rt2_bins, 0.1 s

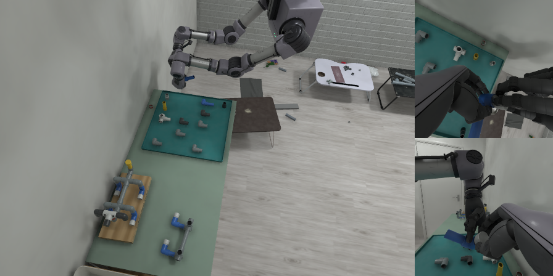R 595 -1 277, -25 65 -71, 61 68 41, 19, tips 15 28 124, 22 62 126, 5 62 125, -12 42 57, -28 40 52. L 586 31 247, -47 -72 -51, -53 -23 81, 25, tips 13 -27 123, 22 -65 125, 5 -68 125, -12 -43 56, -28 -40 51. Base. Camera 600 1305 1428, -8 -57 -82, -99 10 3

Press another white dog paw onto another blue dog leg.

0 127 129 126 128 128 128 245 129 130 125 128 126 127 128 127 127 128 128 128 128 128 127 129 127 130 128 128 128 230 128 128 128 128 128 128 128 128 128 128 128 128 128 128 128 128 128 128
